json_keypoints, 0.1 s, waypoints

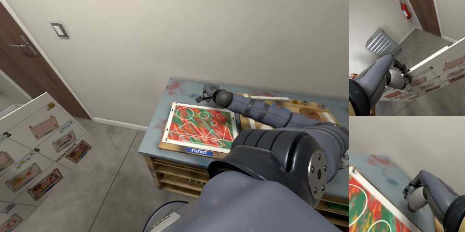R 441 -540 945, 35 -22 -91, 77 -49 41, 0, tips 21 44 80, 18 46 124, 6 44 74, -10 40 66, -22 39 60. L 504 247 1160, 4 2 -100, -88 -47 -4, 0, tips 16 -37 124, 25 -49 125, 8 -50 124, -11 -43 56, -22 -42 51. Base. Head -39 49. Camera 111 -49 1426, 51 -41 -75, -63 -78 0
{"right": {"points": [399.1, -513.8, 1053.8, 433.6, -535.2, 940.5, 448.9, -545.1, 948.7], "thumb": [21.0, 43.8, 80.3], "index": [17.6, 45.6, 123.7], "middle": [6.3, 44.0, 74.5], "ring": [-9.7, 40.1, 66.0], "little": [-22.4, 38.6, 59.5]}, "left": {"points": [499.0, 245.4, 1279.8, 494.9, 242.5, 1159.5, 512.6, 251.9, 1160.4], "thumb": [16.0, -36.6, 123.8], "index": [24.6, -49.2, 125.3], "middle": [8.2, -49.7, 124.0], "ring": [-10.5, -42.8, 56.1], "little": [-22.0, -41.7, 50.6]}, "base": [0.0, 0.0, 0.000], "head": [-0.682, 0.855]}

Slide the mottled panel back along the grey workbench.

{"right": {"points": [399.1, -514.0, 1054.0, 434.1, -535.6, 940.8, 449.4, -545.4, 949.1], "thumb": [21.0, 44.1, 80.6], "index": [17.3, 48.0, 124.8], "middle": [6.3, 44.1, 74.4], "ring": [-9.7, 40.1, 65.9], "little": [-22.3, 38.6, 60.3]}, "left": {"points": [499.0, 245.2, 1281.4, 495.1, 242.3, 1161.1, 512.8, 251.6, 1161.9], "thumb": [18.6, -56.6, 115.7], "index": [22.8, -44.5, 123.4], "middle": [5.6, -40.5, 118.7], "ring": [-10.8, -43.0, 56.0], "little": [-21.4, -41.3, 51.4]}, "head": [-0.669, 0.853]}
